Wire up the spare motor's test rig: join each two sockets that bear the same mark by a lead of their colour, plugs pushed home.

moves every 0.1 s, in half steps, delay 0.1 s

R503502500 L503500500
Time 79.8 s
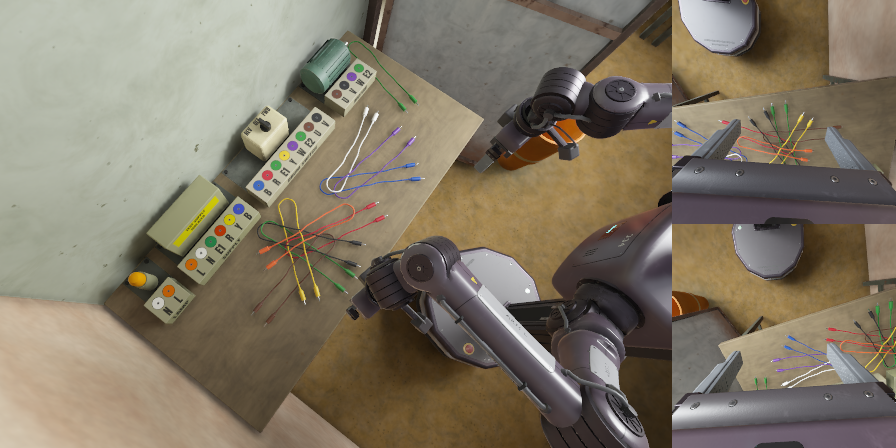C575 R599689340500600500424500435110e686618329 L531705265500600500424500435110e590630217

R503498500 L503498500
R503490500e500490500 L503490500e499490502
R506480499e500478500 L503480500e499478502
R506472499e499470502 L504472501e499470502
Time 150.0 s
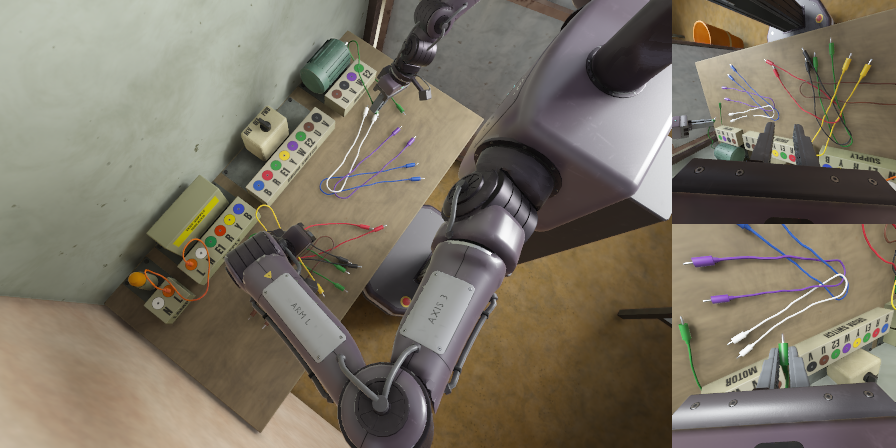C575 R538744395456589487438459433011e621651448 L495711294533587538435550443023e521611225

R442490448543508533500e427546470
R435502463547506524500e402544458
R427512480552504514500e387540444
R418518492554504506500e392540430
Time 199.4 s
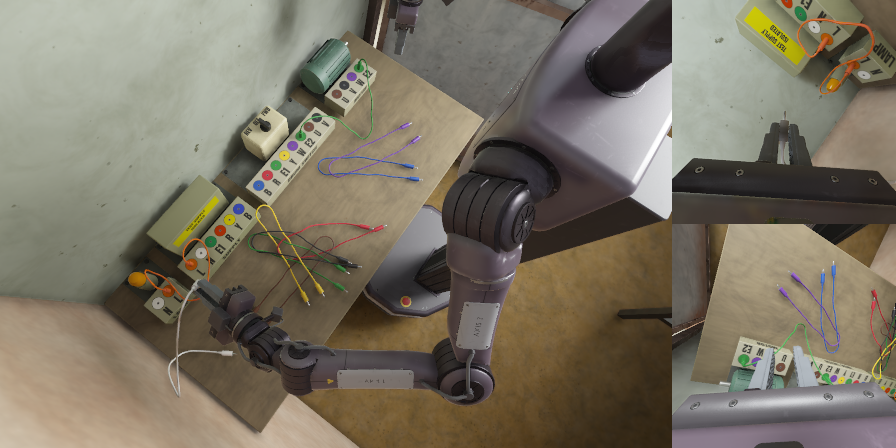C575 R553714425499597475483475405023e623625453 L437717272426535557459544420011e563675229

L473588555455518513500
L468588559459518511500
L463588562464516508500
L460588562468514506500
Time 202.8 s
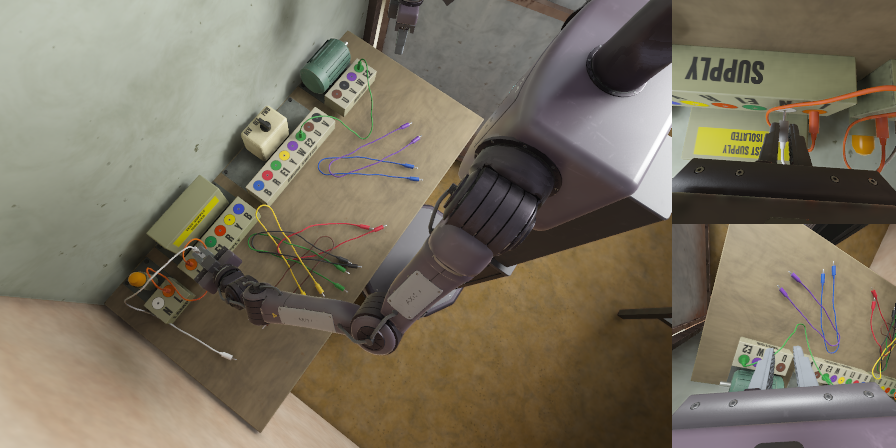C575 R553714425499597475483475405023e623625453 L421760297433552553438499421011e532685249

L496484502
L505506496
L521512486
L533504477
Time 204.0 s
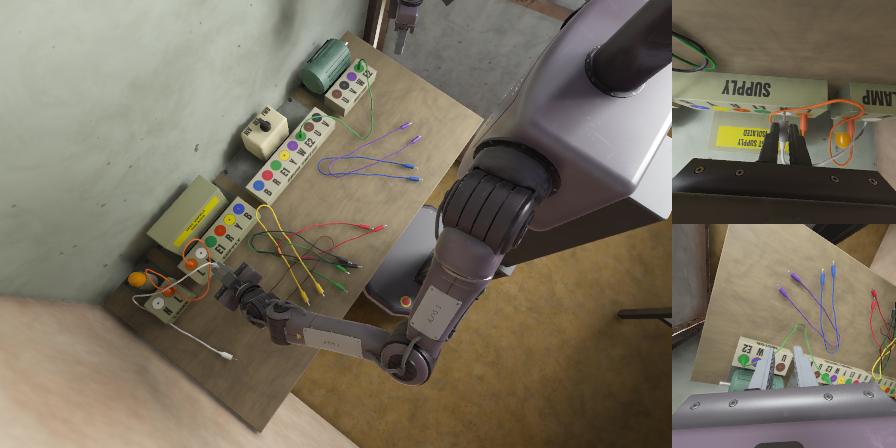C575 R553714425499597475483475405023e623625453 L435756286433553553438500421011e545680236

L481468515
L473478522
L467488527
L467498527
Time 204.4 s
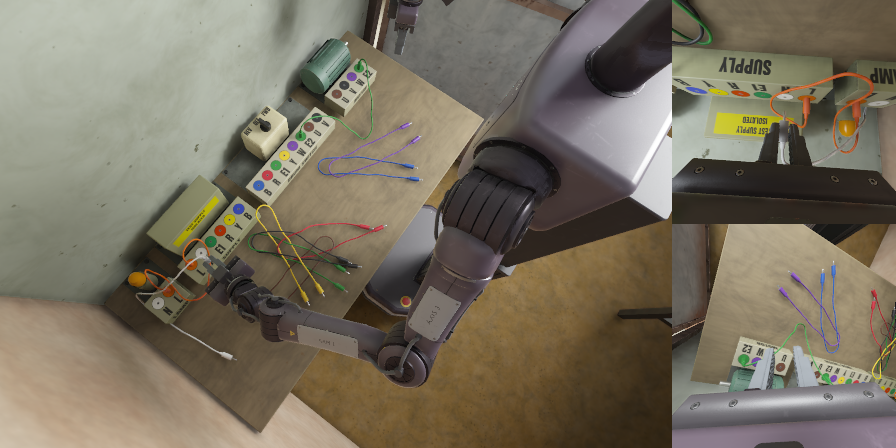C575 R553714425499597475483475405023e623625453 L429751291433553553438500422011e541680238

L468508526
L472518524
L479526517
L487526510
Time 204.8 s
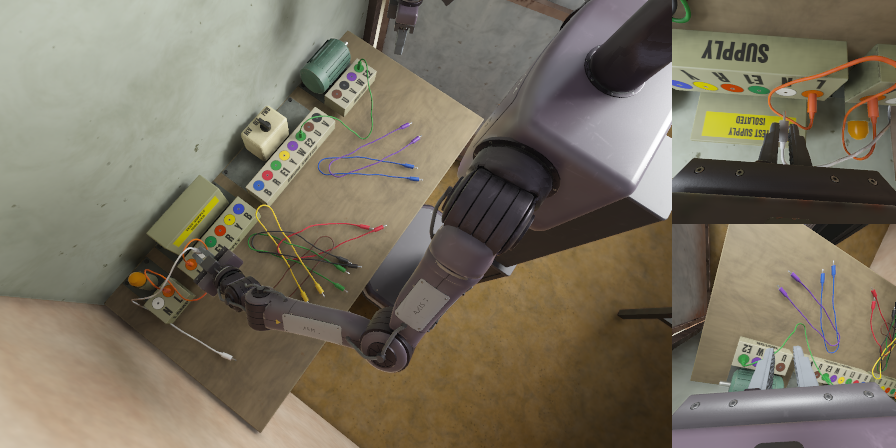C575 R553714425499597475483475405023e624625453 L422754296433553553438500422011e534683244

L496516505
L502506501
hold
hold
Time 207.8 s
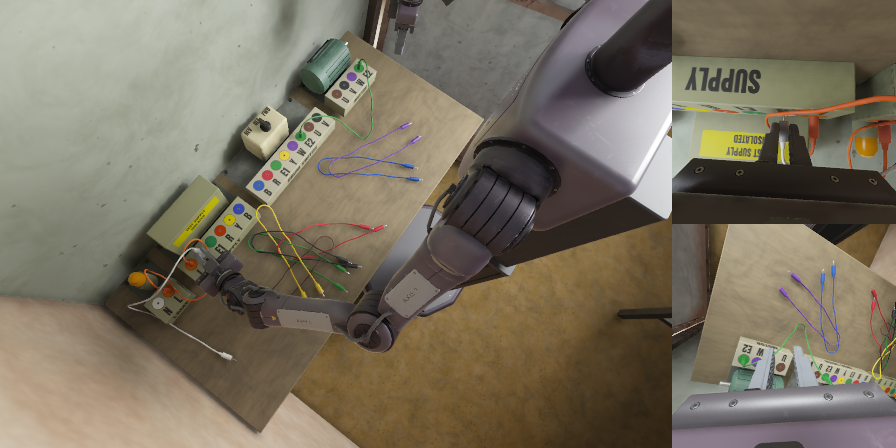C575 R553714425499597475483475405023e623625453 L421762296433546558434499425011e530685251

hold
hold
L501504498498502499500
L502502497498504499500
L502504497
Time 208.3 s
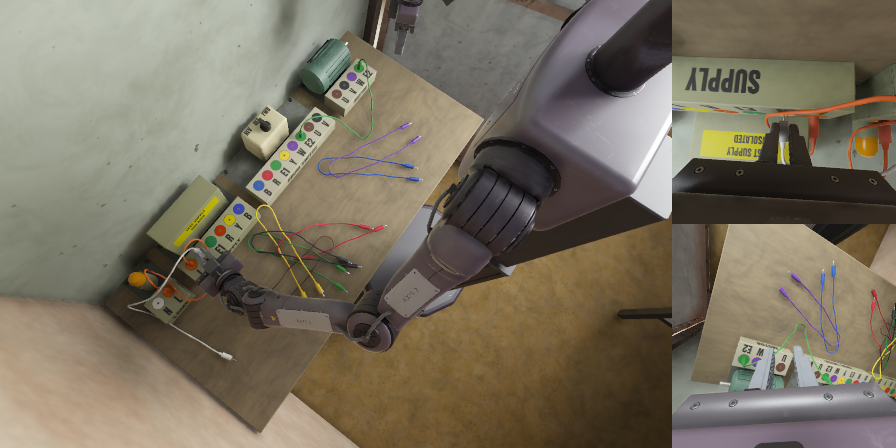C575 R553714425499597475483475405023e623625453 L421762296434546559433499426011e529684250

L501506498
L501508498
hold
hold
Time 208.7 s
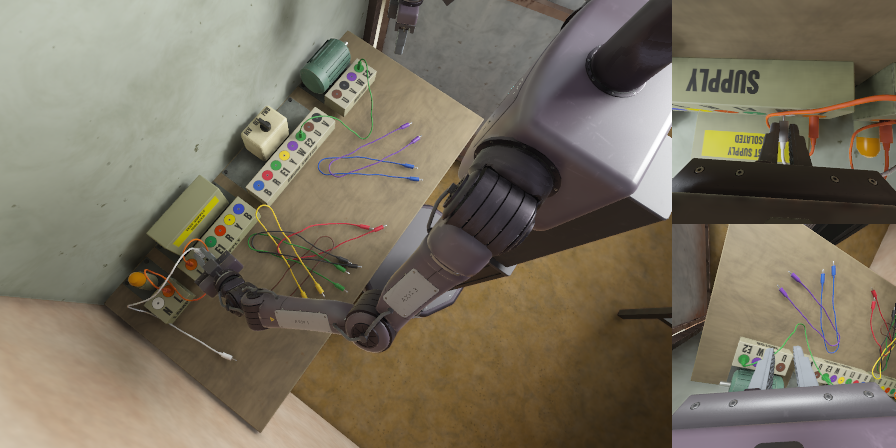C575 R553714425499597475483475405023e624625453 L421762296434546559433498426011e529684251

L501504498498502499500
L501502498
L501504498498502499500
L501506498
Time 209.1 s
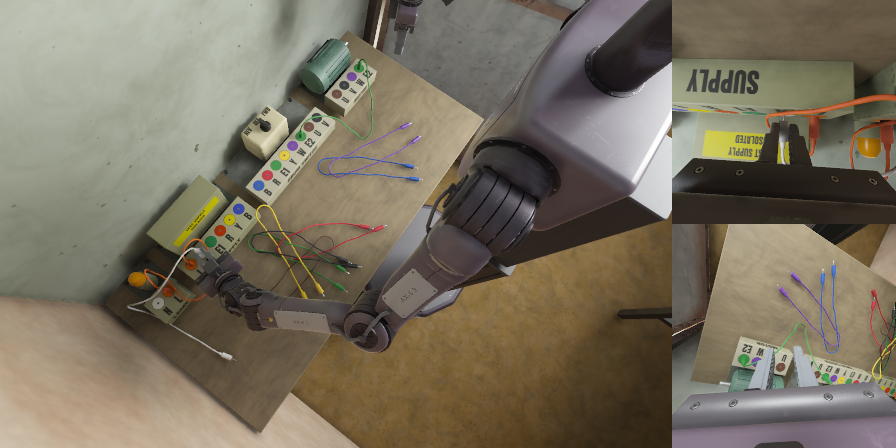C575 R553714425499597475483475405023e623625453 L421762296435546560432498427011e528684251

hold
hold
hold
L498502499500502497510
L494496501
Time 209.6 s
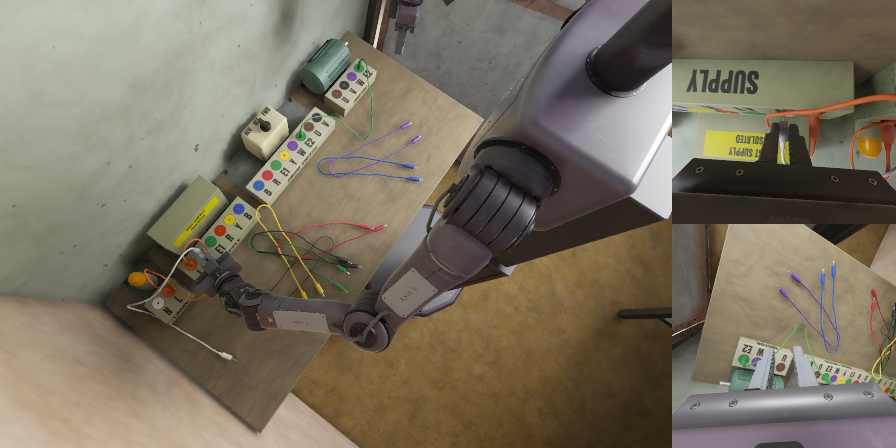C575 R553714425499597475483475405023e623625453 L421762296435546560431499427011e528684251

L492494501498502496500
L490492503496500495500
L494496505496500495500
hold
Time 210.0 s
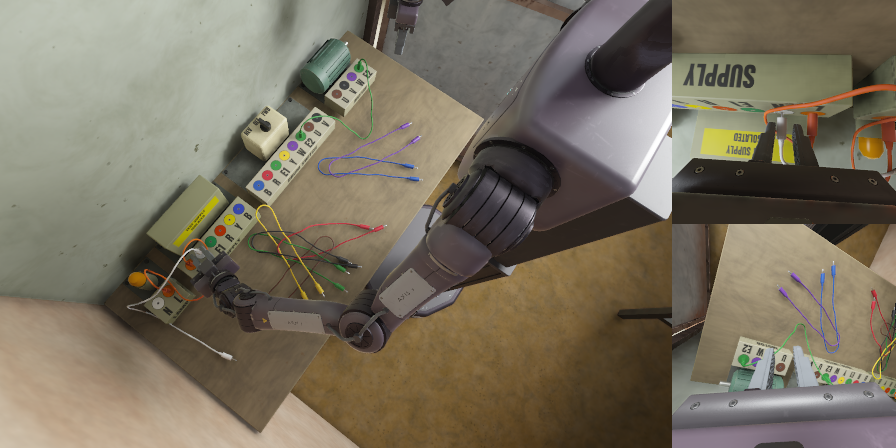C575 R553714425499597475483475405023e624625453 L420761297438550560430500428021e526682251

hold
L504500498500500500478
hold
hold
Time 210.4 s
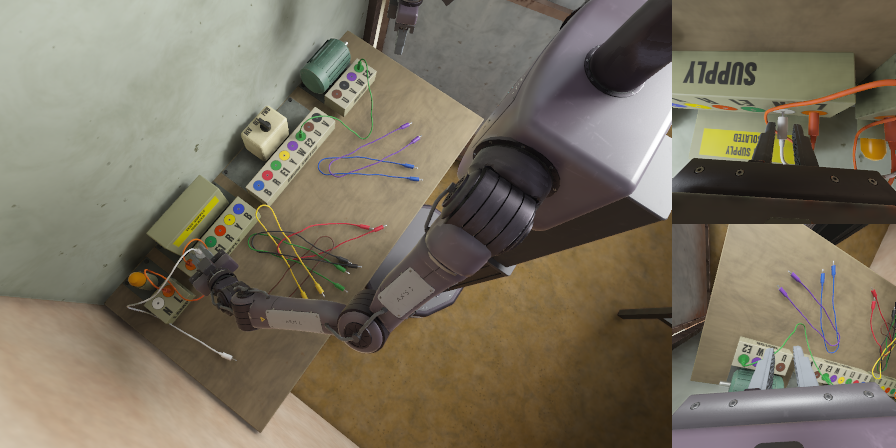C575 R553714425499597475483475405023e624625453 L420761297438551560430500428021e526682251

hold
hold
hold
hold
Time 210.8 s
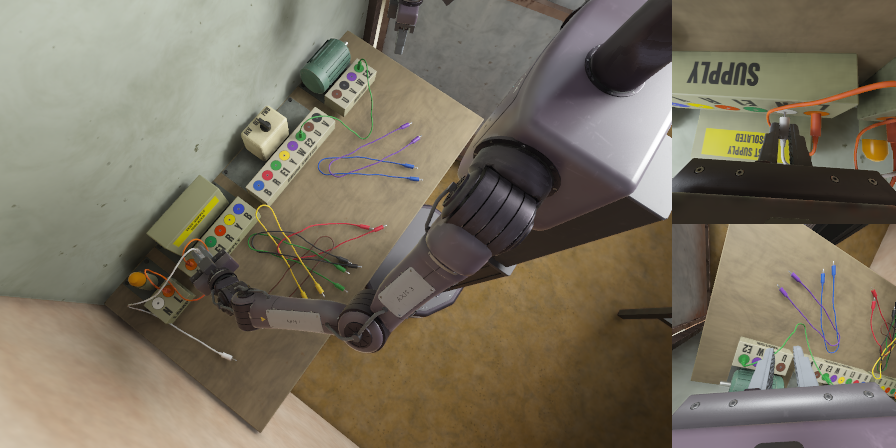C575 R553714425499597475483475405023e624625453 L420761298439551561430501429011e526682251

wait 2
L497504498499502502500
L498506499
L500512497500502503500
L500520497499500502500
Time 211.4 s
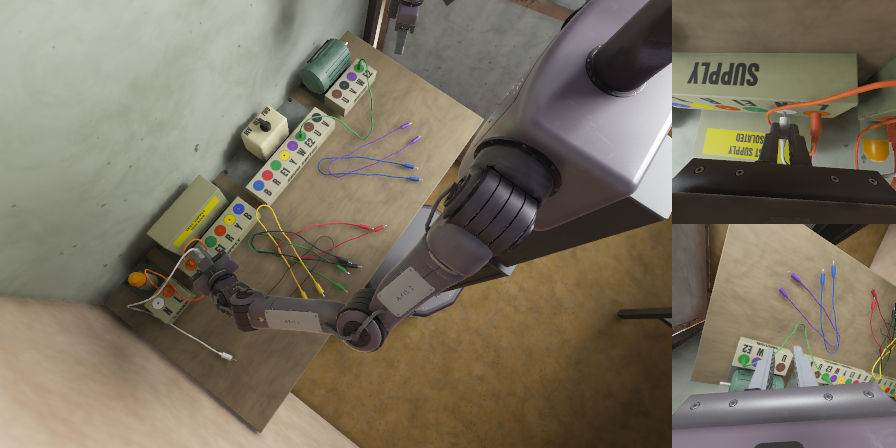C575 R553714425499597475483475405023e623625453 L420761298440550562429501430011e524682252

L500522497
L501524496
hold
hold
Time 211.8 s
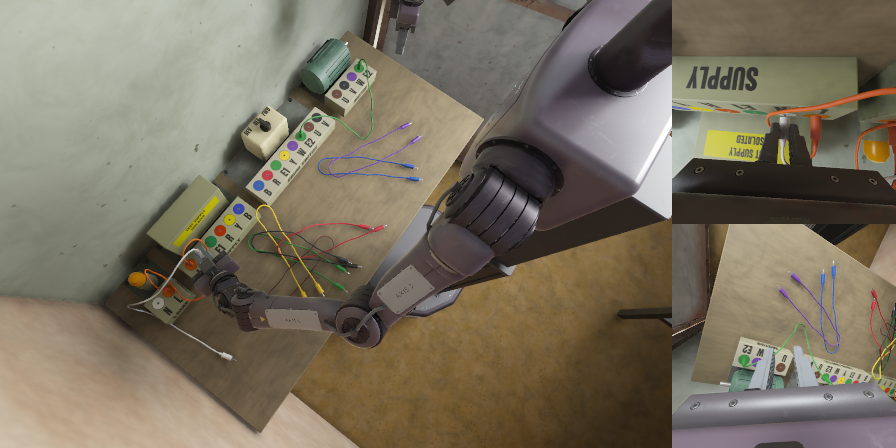C575 R553714425499597475483475405023e623625453 L420762297439549562429500430011e524682253

L500510497
L498502499
L497498498
L496496499
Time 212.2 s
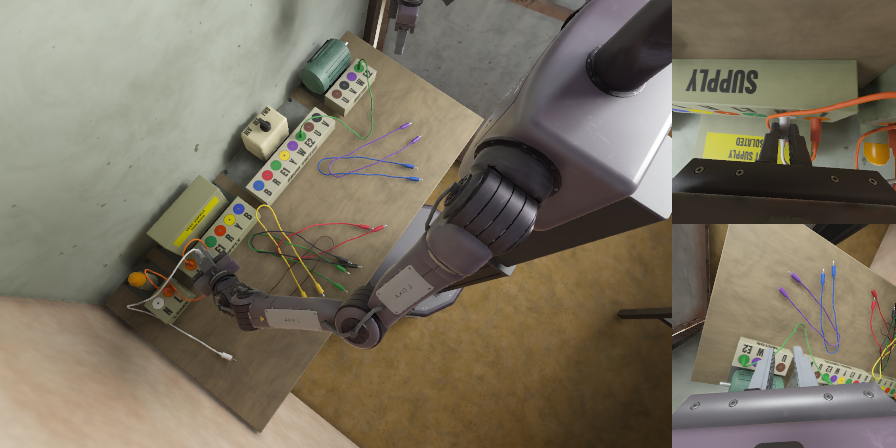C575 R553714425499597475483475405023e623625453 L420762298440550562429500430011e524682252

hold
hold
L500500497500502503500
L501506496
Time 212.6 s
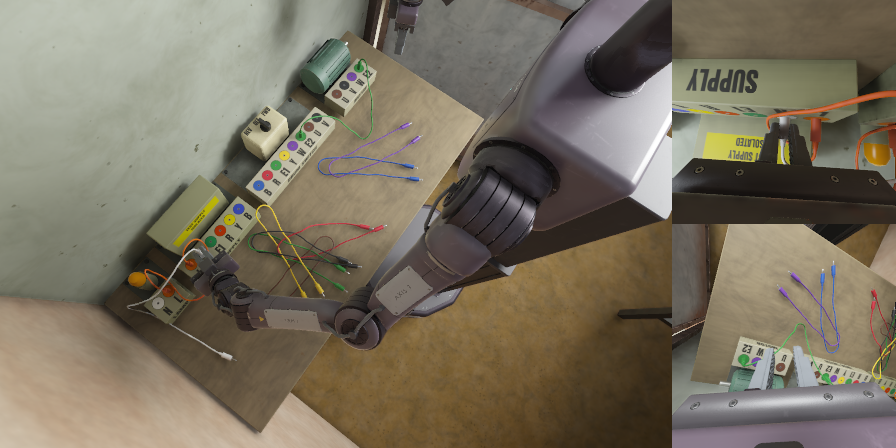C575 R553714425499597475483475405023e624625453 L420762297440550562428501431011e524682252

L501514496500502503500
L501520496
hold
hold
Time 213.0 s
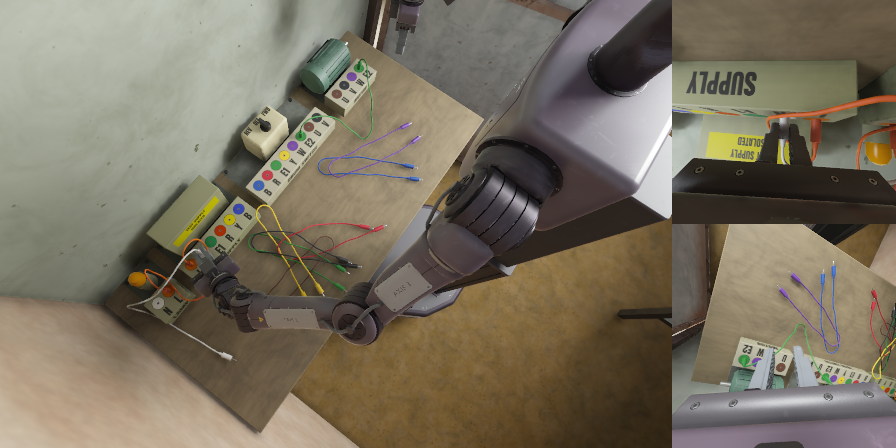C575 R554714425498597475483475405023e623625453 L420763297440548564427500432011e522682254

L500510497
L498502499
L496496499
L496494499
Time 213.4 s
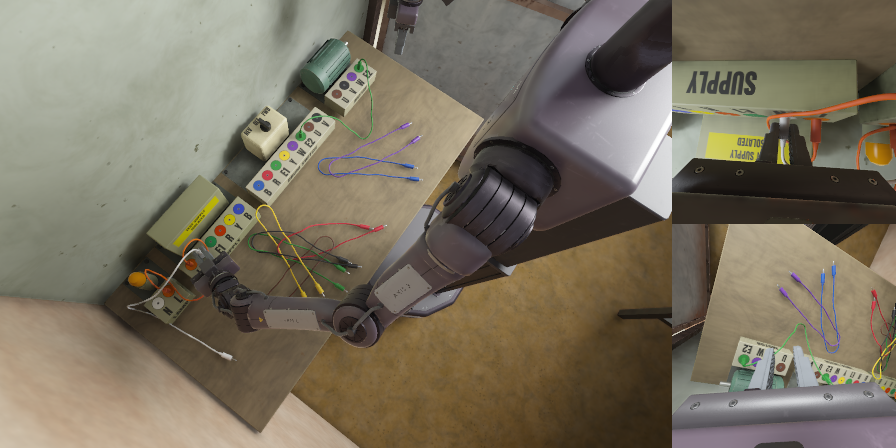C575 R553714425499597475483475405023e623625453 L420763297441549563427500431011e523682253

hold
hold
L496494499500498503512
hold
hold
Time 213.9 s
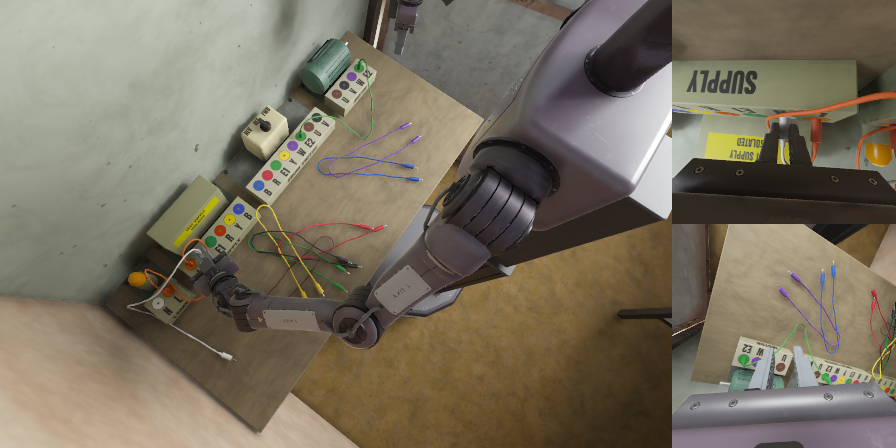C575 R553714425499597475483475405023e624625453 L420762297440550563428500431015e524682252

L498496499
L503502500500500500500
hold
L506494495
L517486485
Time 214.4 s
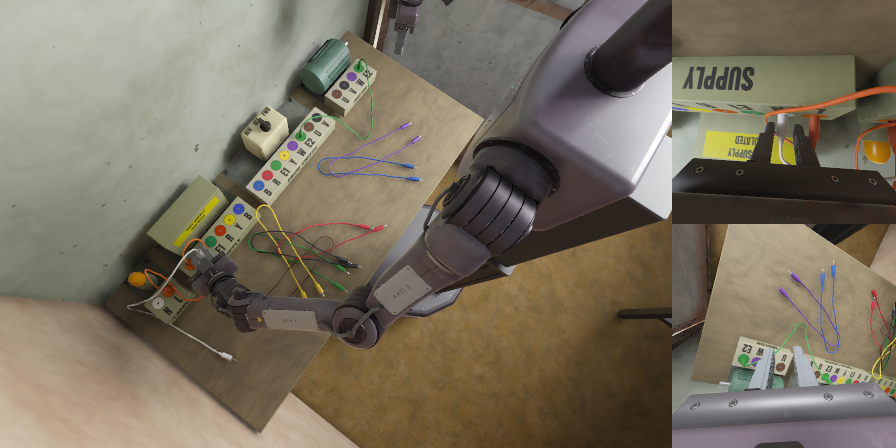C575 R553714425499597475483475405023e624625453 L420762297440549563428500431023e524682251

L530474470496500495500
L546460457493500490500
L550456460482500497500
L549464482465504513500
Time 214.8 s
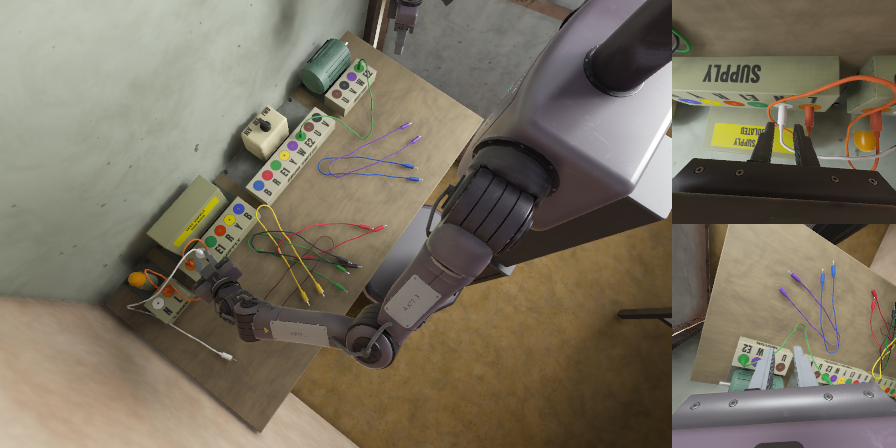C575 R553714425499597475483475405023e624625453 L427755290442555560428500431023e534677238

L543470503455506526500e544466448
L537474511454508530500
L533480513453510529500
L529482512453508529500
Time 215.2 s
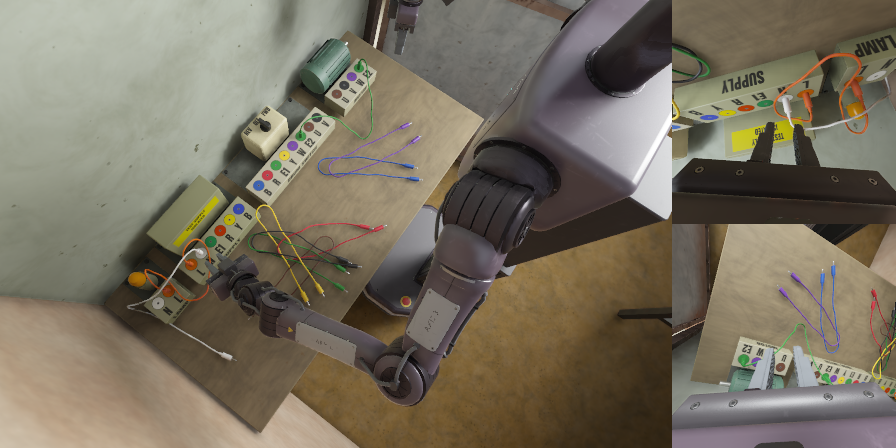C575 R553714425499597475483475405023e623625453 L436748290434561543428464441023e542670229

L527484511451508528500
L526486512448506526500
L524486511447504523500
L521486509447504520500
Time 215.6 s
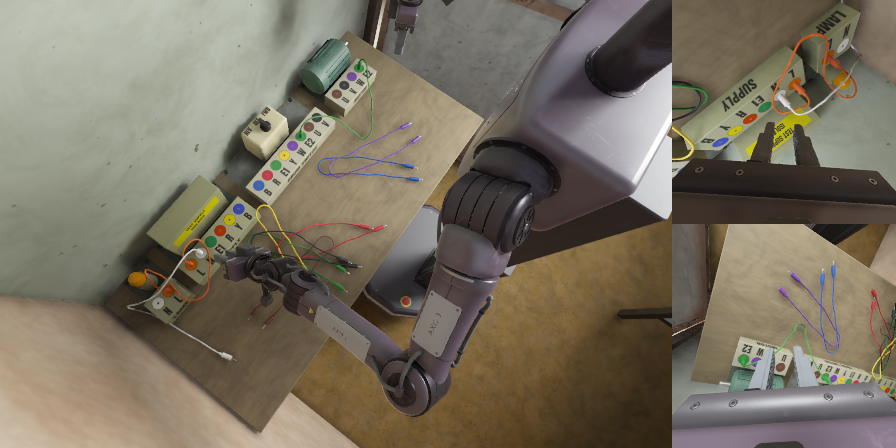C575 R553714425499597475483475405023e623625453 L442744293423560523436431466023e543669227

L516488505448502516500
L512492501446498512500
L507496498448494508500
L499498494456490504500
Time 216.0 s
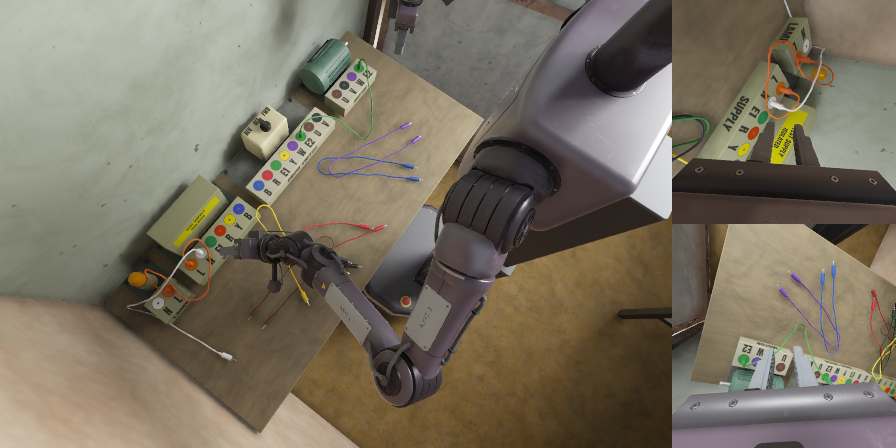C575 R553714425499597475483475405023e623625453 L445742294417556499444417498023e538673232

L494500491464488500500
L494502491476490499500
L498502493487492500500
hold
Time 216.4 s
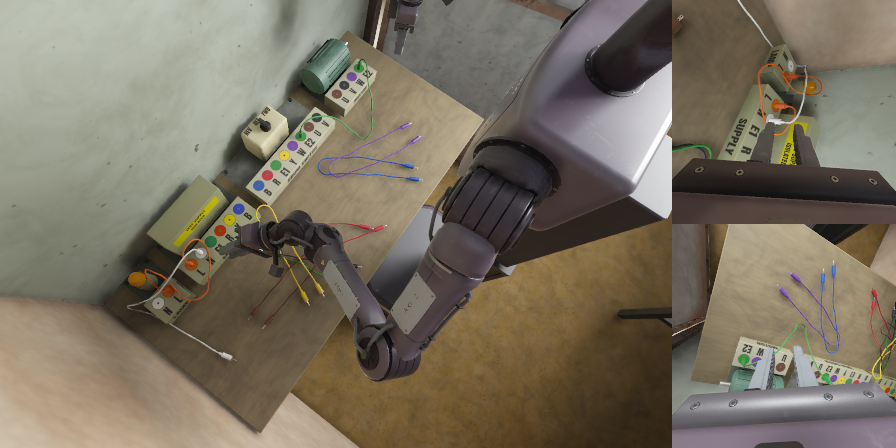C575 R553714425499597475483475405023e624625453 L443742292418554480443419513023e533678239

hold
hold
B500503500
B500513500
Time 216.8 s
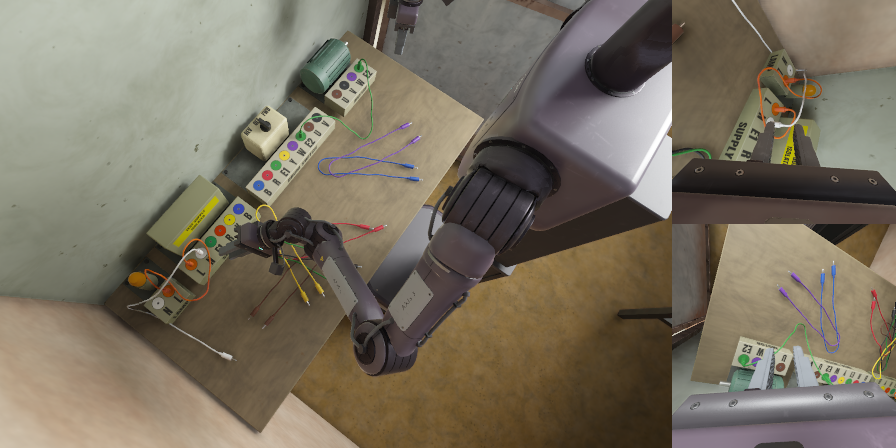C575 R553714425499597475483475405023e623625452 L443742292418553478444418513023e532678239

L500502497 B500526500
B500538500
B500546500
B499551501
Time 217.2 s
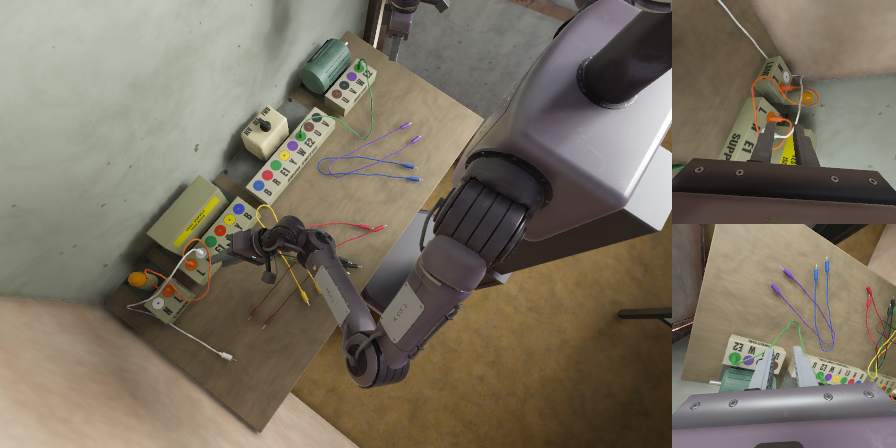C575 R546714415499597475483475405023e614625440 L436741282418553478444418513023e523678227

B499551501
B500546500
B500538499
B500527500
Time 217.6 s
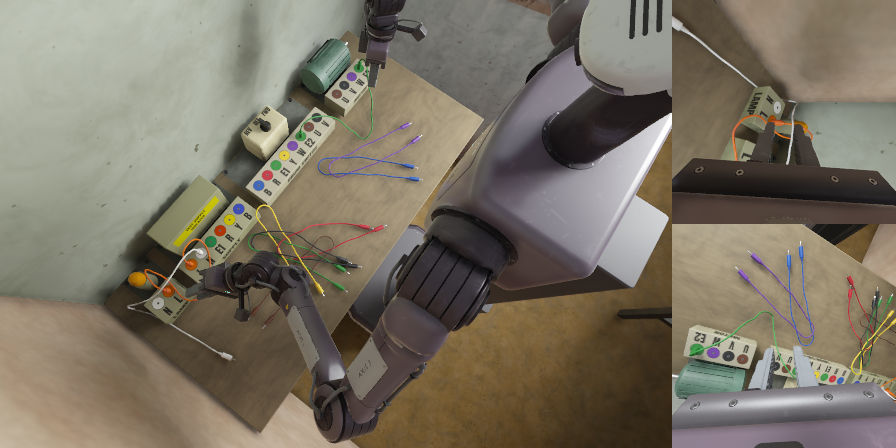C575 R532714396499597475483475405023e602625423 L423742263418553479444418512023e511678210

B500514500
hold
hold
hold
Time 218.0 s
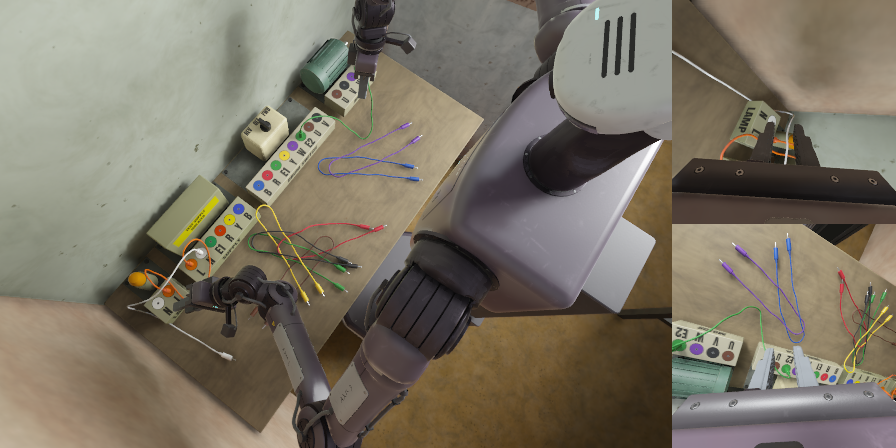C575 R529714392499597475483475405023e600625420 L420742259418553479444418513023e509678207

hold
hold
hold
hold
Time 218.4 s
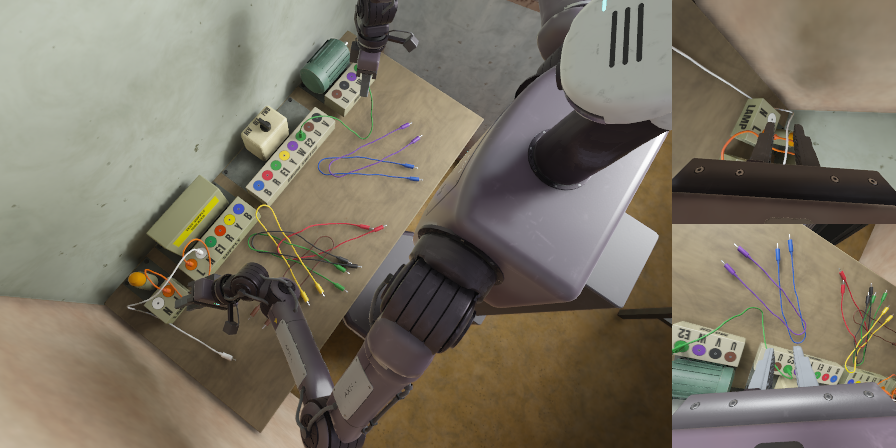C575 R529714393499597475483475405023e600625420 L420742259418553478444418513023e509678207

hold
hold
hold
L496504495496496499484
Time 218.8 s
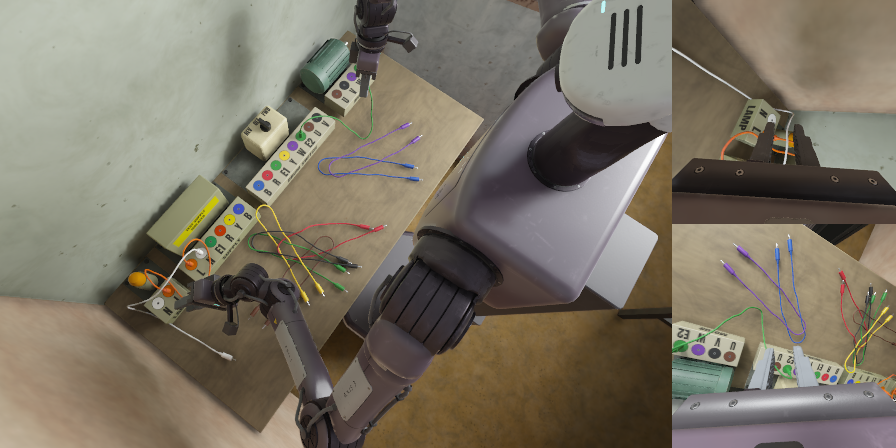C575 R530714393499597475483475405023e600625420 L420742259418553478444418513023e509678207

L491506488488490499487
L485508481482480497500
L478514473479472494500
L468520463482464491500
